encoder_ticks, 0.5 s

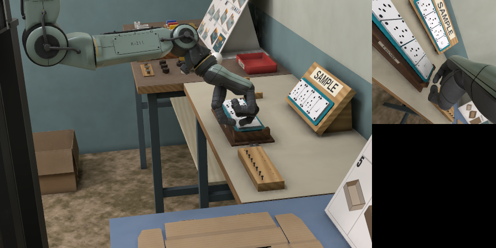R joints -23 -10 101 -31 -59 10, 499 70 52, 9 -42 -90, 97 23 -1, 0, tips 22 43 129, 24 69 131, 8 53 89, -13 49 80. Torso joints 794. Base. Camera 528 -1388 619, -10 93 -36, 99 9 -4
1785,1932,3197,1697,1382,2156,0,22,43,129,24,69,131,8,53,89,-13,49,80,794,0,0,2048

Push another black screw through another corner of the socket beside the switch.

2005,1929,3183,1833,1493,1919,0,22,43,129,24,69,130,7,53,89,-13,49,79,794,0,0,2048
